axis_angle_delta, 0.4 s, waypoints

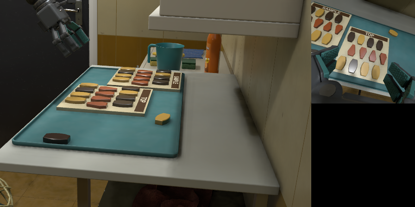R 620 -52 158, 62 10 -78, 15 -99 -1, 110. Camera 1108 -1146 390, -20 93 -32, 97 23 5

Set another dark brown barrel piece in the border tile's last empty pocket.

position: -1.2 0.5 -0.1; rotation: -0.48 0.87 -0.03 0.5
